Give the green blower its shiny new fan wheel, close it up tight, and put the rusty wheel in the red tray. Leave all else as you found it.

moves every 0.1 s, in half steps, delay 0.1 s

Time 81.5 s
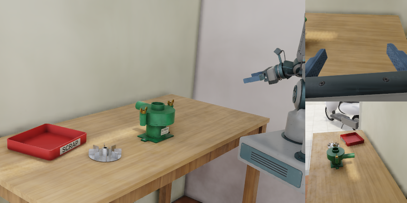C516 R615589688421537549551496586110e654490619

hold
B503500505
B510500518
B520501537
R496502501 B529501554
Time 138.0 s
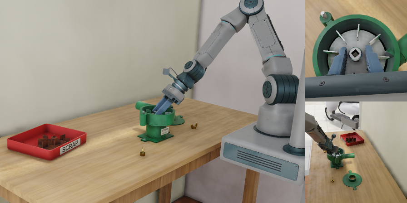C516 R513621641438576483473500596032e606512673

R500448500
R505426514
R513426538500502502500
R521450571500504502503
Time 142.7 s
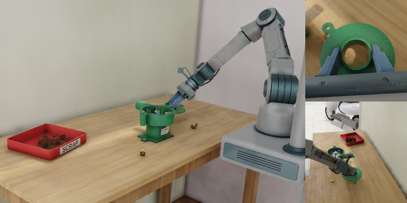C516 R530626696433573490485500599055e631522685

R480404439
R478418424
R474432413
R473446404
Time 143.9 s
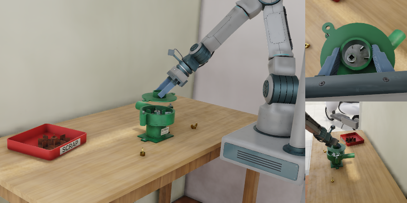C516 R514603644433573489484500599055e617500659

R500512494e492514516
hold
hold
hold
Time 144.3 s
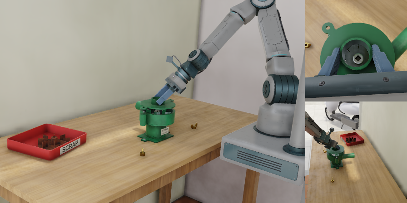C516 R513608641433573489484500599055e614504665

hold
R502502500
R502510500502500500500
R502516500
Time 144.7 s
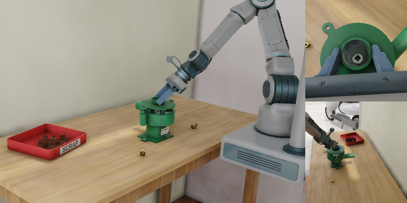C516 R513608641433573489484500599055e614504665

R502518500
R500520500e489518518
R500518500
R500510500
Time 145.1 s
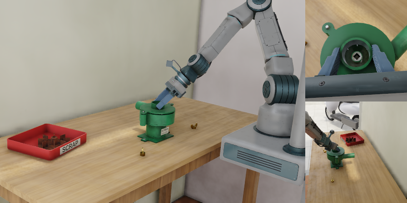C516 R513613641433573490484499599055e612508669

hold
hold
hold
R500502500500500500521
hold
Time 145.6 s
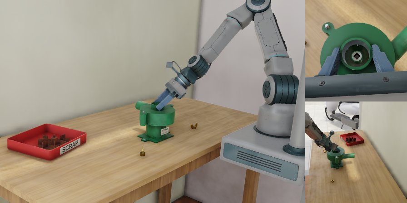C516 R513613641433573489484499599055e612509671

R500502500
hold
R500486500
R500462500
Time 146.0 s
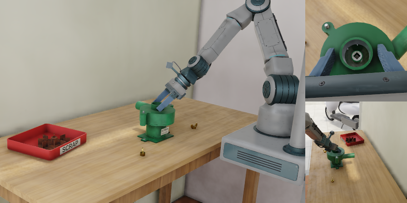C516 R513614641433573489484500599076e611509671

R509442504501498494500
R523438514504494484500
R539448526504492476496e510418339
R560474542505490472500
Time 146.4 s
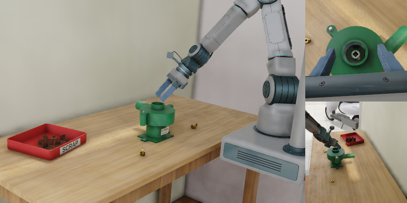C516 R516603643438578489482499598076e615497654

R578508557506488468488
R585534565508488469500
R581548562508488469488
R580558557510488468500
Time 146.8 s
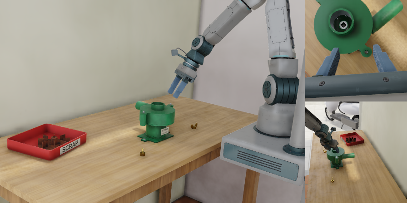C516 R532605654456589489474499597049e615490636

R577564556510488468488
R573570553510488468500
R569576553512490468500
R564580549512490468500
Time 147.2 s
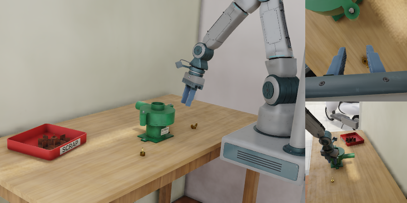C516 R547618665478597492466500594036e611493642

R556580541512488470500
R542576531510490476500
R526562519511492482500e447528524
R511534507507496489500
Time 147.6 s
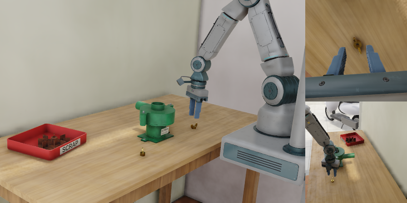C516 R557633673497600498459500591036e600499650

R504512501
R500500500
hold
hold
R498510500
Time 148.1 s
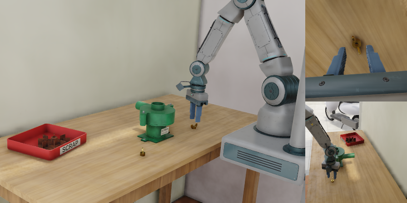C516 R558636674500600500458500591036e596501651

R498522501500502500500
R500540502
R500548500
R500534500
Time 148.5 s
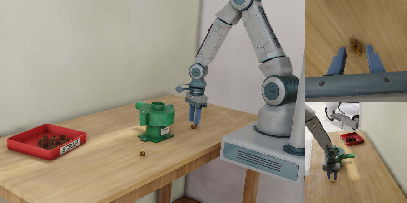C516 R558640674500600500459500591036e593503653

hold
R502500500
R500500498500500500464
hold
